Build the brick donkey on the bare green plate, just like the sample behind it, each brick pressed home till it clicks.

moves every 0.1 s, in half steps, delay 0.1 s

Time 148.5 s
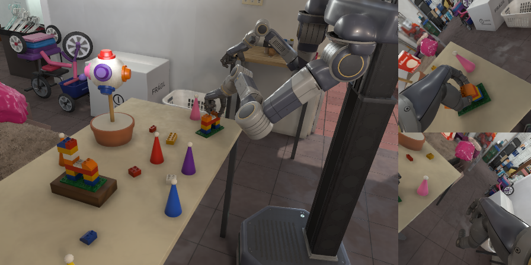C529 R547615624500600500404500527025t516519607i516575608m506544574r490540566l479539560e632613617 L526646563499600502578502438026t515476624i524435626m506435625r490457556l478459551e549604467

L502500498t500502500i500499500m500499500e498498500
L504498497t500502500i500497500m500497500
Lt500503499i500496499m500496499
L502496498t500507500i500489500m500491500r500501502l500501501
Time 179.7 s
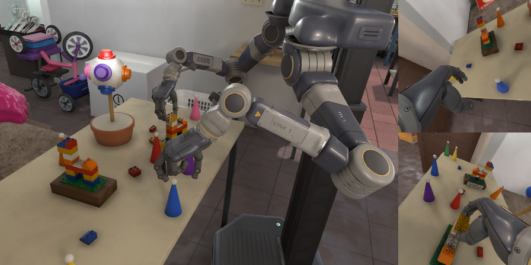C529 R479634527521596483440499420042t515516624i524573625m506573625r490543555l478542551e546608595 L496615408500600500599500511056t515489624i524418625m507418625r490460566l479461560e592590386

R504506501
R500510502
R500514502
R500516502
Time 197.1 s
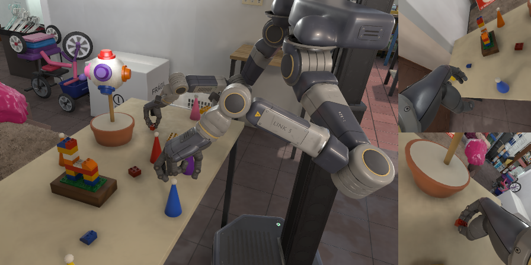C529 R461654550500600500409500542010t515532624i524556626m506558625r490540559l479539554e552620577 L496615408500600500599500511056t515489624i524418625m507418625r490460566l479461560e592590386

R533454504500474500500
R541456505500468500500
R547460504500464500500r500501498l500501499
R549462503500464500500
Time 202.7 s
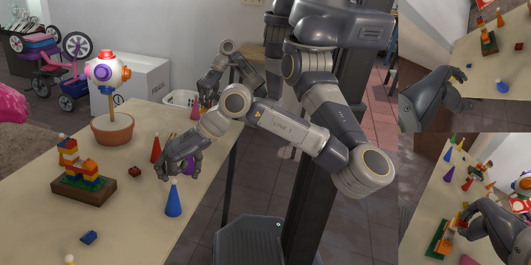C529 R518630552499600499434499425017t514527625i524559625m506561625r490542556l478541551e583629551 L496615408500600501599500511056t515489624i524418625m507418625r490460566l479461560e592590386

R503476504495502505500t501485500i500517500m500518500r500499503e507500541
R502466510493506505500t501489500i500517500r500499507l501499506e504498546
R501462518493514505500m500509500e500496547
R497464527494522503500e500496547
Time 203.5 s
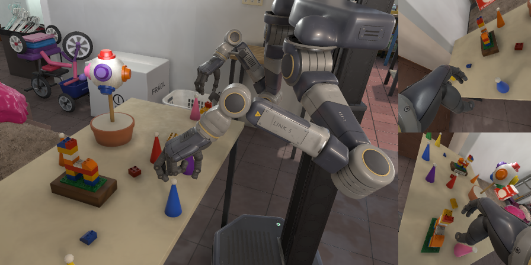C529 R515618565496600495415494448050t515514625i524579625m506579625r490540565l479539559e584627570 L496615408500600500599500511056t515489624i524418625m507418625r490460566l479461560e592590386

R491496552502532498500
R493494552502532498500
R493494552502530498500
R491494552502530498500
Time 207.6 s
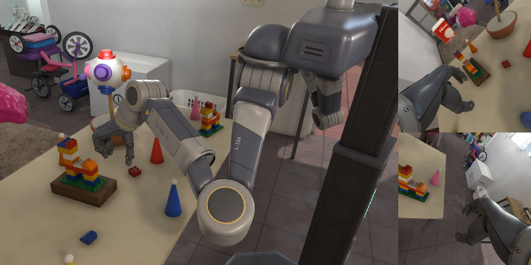C529 R577615575500600500435500576050t515514625i524579625m506579625r490540566l479539560e629622519 L454615424500600500587500451056t515489624i524418625m507418625r490460566l479461560e518590350

L495504495500502500500
L489508496500508500500
L485512497500514500500
L482514493500522500500
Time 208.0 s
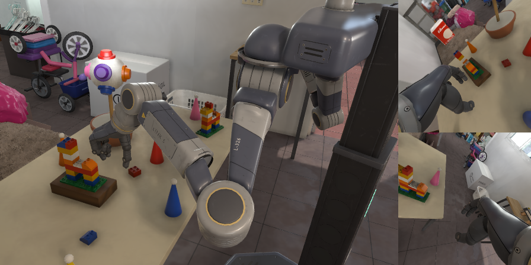C529 R577615575500600500435500576050t515514625i524579625m506579625r490540566l479539560e629622519 L451617423501600500583499444056t515489624i524418625m507418625r490460566l479461560e518590350

L480516491500530500500
L476518488500534502500
L474520488500536502500
L475522486500536500500
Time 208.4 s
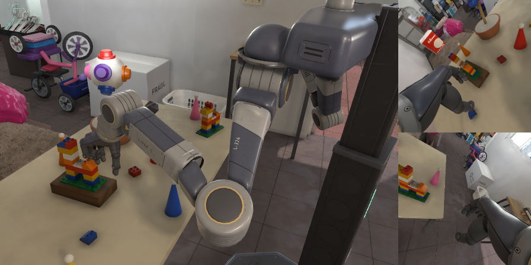C529 R577615575500600500435500576050t515514625i524579625m506579625r490540566l479539560e629622519 L446621421501600500568499427056t515489624i524418625m507418625r490460566l479461560e517590350

L475522486500536500500
L477522484502536502500e483496505
L480522481502536502500e481494505
L482524481500534502500
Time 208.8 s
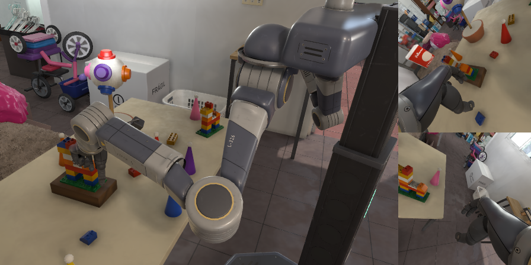C529 R577615575500600500435500576050t515514625i524579625m506579625r490540566l479539560e629622518 L441626418501600501545500411056t515489624i524418625m507418625r490460566l479461560e513589351

L484524480500536502500
L486524478500536500500
L490524475498536500500
L493522473498536500500
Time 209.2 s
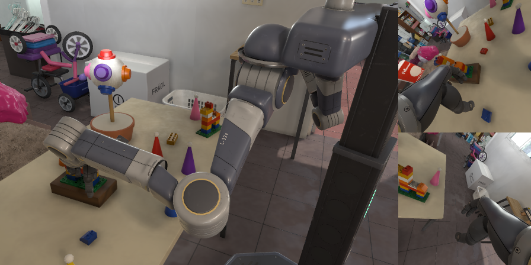C529 R577615575500600500435500576050t515514625i524579625m506579625r490540566l479539560e629622518 L437632413501600500520500402056t515489624i524418625m507418625r490460566l479461560e507589354

L499522472500536500500
L503522469500536502500e481490505
L505522469500536502500
L505522471500536500500
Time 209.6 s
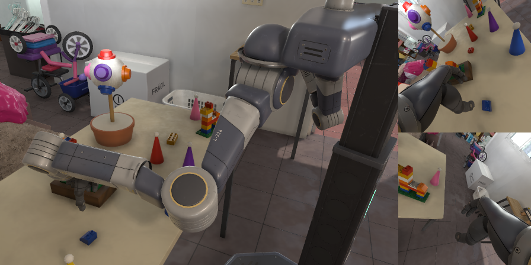C529 R577615575500600500435500576050t515514625i524579625m506579625r490540566l479539560e629622518 L437638406500600501488501401056t515489624i524418625m507418625r490460566l479461560e503587356

L505524473500536500500
L506524475498534500500
L504526479498532500500
L503526483500532500500
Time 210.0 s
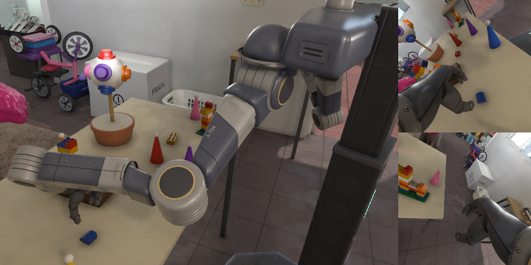C529 R577615575500600500435500576050t515514625i524579625m506579625r490540566l479539560e629622519 L438643401500600500466500406056t515489624i524418625m507418625r490460566l479461560e498587359

L504526487500526500500
L504524491500518500500
L503524493
L502522498498502502500e496500503
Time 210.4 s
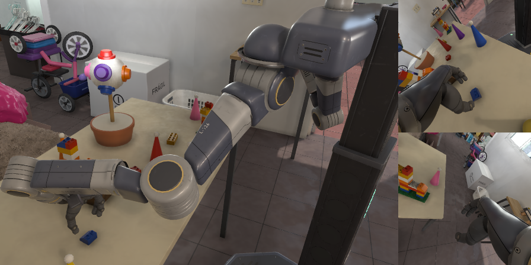C529 R577615575500600500435500576050t515514625i524579625m506579625r490540566l479539560e629622519 L438649399501600501453501412056t515489624i524418625m507418625r490460566l479461560e495587362

L502516500
L502510500500500500500
L502506500
hold
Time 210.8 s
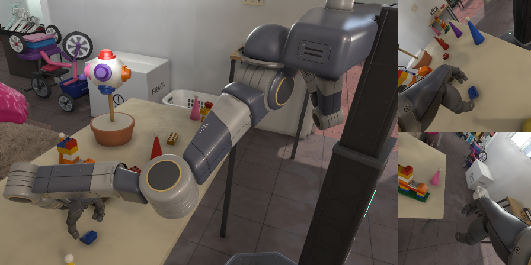C529 R577615575500600500435500576050t515514625i524579625m506579625r490540566l479539560e629622519 L438652399500600500453500412056t515489624i524418625m507418625r490460566l479461560e494587362

hold
L502518500t500495500i500504500m500504500
L502538500i500505500m500505500
L502540502t500495500i500505500
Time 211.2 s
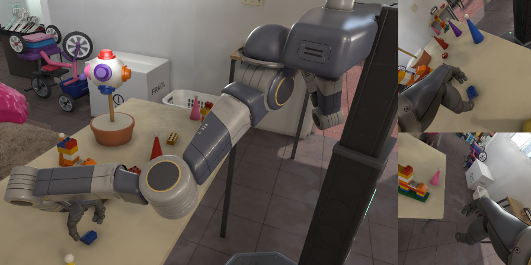C529 R577615575500600500435500576050t515514625i524579625m506579625r490540566l479539560e629622519 L438657399501600500453500412048t515485624i524422625m507422625r490460566l479461560e494589364

L502532502t500496500i500505500m500505500
L502518500t500496500i500504500m500505500
L502508500t500496500i500504500m500505500
Lt500496500i500504500m500505500
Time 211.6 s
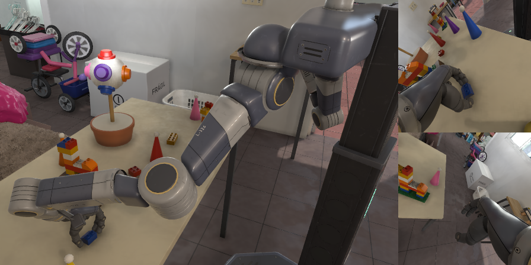C529 R577615575500600500435500576050t515514625i524579625m506579625r490540566l479539560e629622519 L438661399500600500453500412038t515481624i524427625m507428625r490460566l479461560e494591366

Lt500496500i500504500m500505500
Lt500496500i500504500m500505500
Lt500496500i500504500m500505500
Lt500496500i500504500m500505500
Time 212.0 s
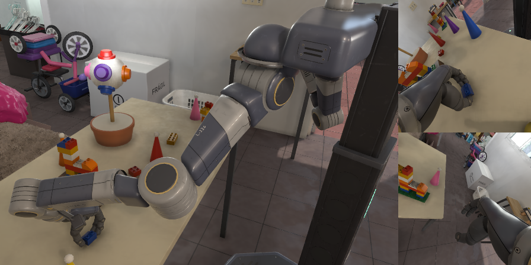C529 R577615575500600500435500576050t515514625i524579625m506579625r490540566l479539560e629622519 L438661399500600500453500412031t515477624i524431625m507432625r490460566l479461560e494591366

Lt500501500i500504500m499500500
Li500504500m500499500
L502500500t500491498i500502499m500504498r500500499l500500499
Lt501481496i499505499m500508498r500500497l501500497
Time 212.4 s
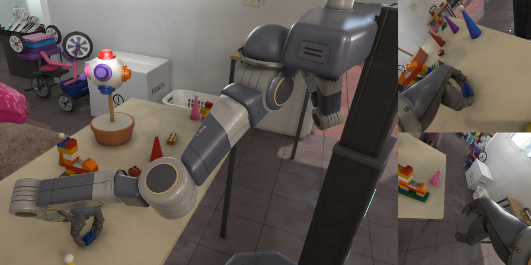C529 R577615575500600500435500576050t515514625i524579625m506579625r490540566l479539560e629622519 L438661399500600500453500412028t515477624i524434625m507434625r490460566l478461560e494591366

Lt502475493i499507497m499511496
L502496500t502478494i499509497r500500497l501499497
L502486500i499510497m499512496r500500497l501499497
L503472504r500500497
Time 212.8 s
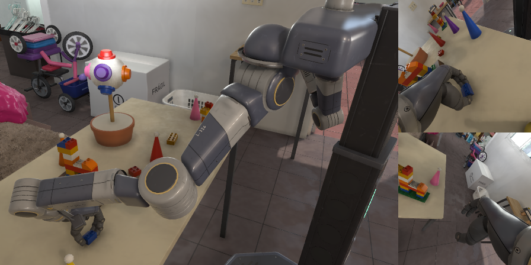C529 R577615575500600500435500576050t515514625i524579625m506579625r490540566l479539560e629622519 L438660399500600500453500412026t515475624i524433625m506434625r490460562l479461556e494591365

L511458518500496502500r500500497l500500498e515490479
L520450535500490502500r500500497l500500498
L533452557500482500500
L540458578500476498500r500499498l500499498
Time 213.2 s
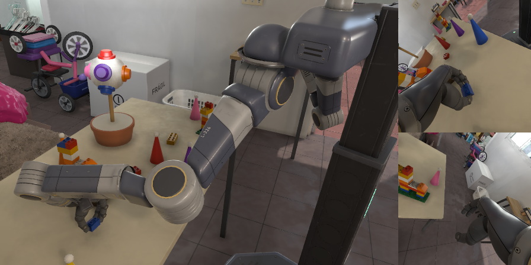C529 R577615575500600500435500576050t515514625i524579625m506579625r490540566l479539560e629622518 L442651407500600500460500408026t515475624i524433625m506434625r490460559l479460553e499590360

L546466587500476500500e532516488
L546472589502476500500e529516491
L548476589502474500500r499499499l500499499e522520498
L549480591500474500500e517520505
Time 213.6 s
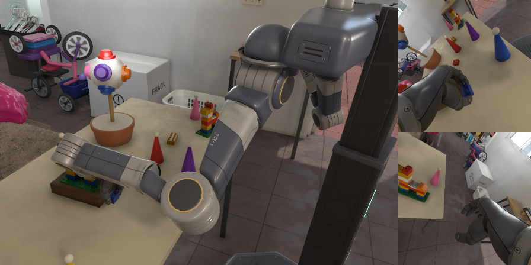C529 R577615575500600500435500576050t515514625i524579625m506579625r490540566l479539560e629622519 L453644429500600500480500402026t515475624i524433625m506434625r490459557l478459552e505594359

L546480589500476500500e510518508
L546480589502476500500r500499499l500499499e502516512
L549480591502474500500e495516515
L549480591502474500500
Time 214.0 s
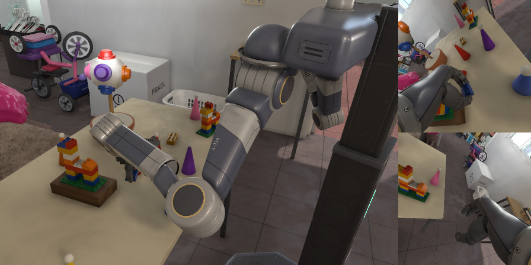C529 R577615575500600500435500576050t515514625i524579625m506579625r490540566l479539560e629622519 L462640446500600500497500400026t515475624i524433625m506434625r490458556l478458551e506598361

L548480589502476500500
L546480589500476500500
L546480589500474500500
L548480589500474500500
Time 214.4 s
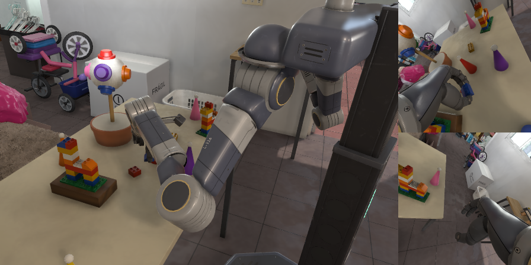C529 R577615575500600500435500576050t515514625i524579625m506579625r490540566l479539560e629622519 L474635469500600499518500402026t515475624i524433625m506434625r490458556l478458551e500602370

L548480589502474500500
L546480589502474500500
L546480587500474500500e458512593
L546480587500474500500e459504601
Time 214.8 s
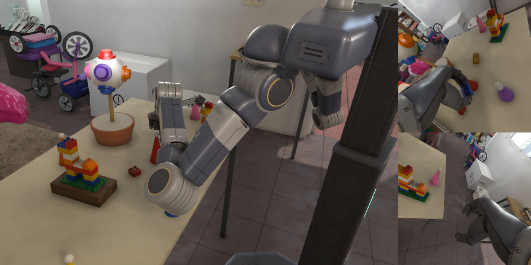C529 R577615575500600500435500576050t515514625i524579625m506579625r490540566l479539560e629622519 L484631489500600499536500407026t515475624i524433625m506434625r490458556l478458551e491606388

L546480589502474500500e465502610
L548480589502476500500e472496619
L548480589500476500500e479488622
L546480589500474502500e488480624
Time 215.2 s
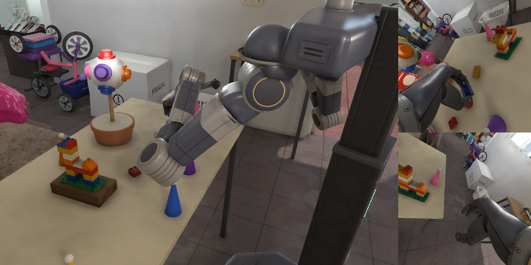C529 R577615575500600500435500576050t515514625i524579625m506579625r490540566l479539560e629622518 L493628507500600499551499414026t515475624i524433625m506434625r490458556l478458551e485605414

L546480589500474502500e498474624
L548480589502476500500e512470622
L551482590502476500500e523468616
L550484589502476500500e532464612
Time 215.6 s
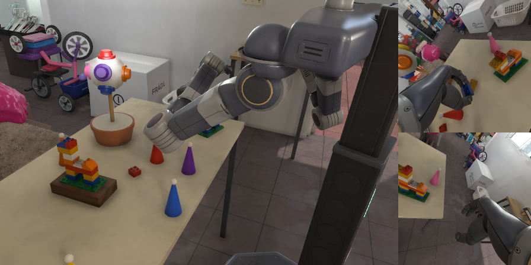C529 R578615575500600500435500576050t515514625i524579625m506579625r490540566l479539560e629621518 L503624527500600499567500426026t515475624i524433625m506434625r490458556l478458551e487598441

L545488583502478500500
L542494576500480502500
L535504561500484502500
L526514544502486500500
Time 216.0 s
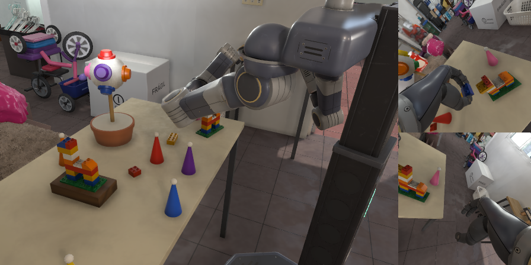C529 R578615575499600500435500576050t515514625i524579625m506579625r490540566l479539560e629622518 L512623544500600499578500437026t515475624i524433625m506434625r490458556l478458551e497592460

L512522524
L503522508
L500518498
L499510496
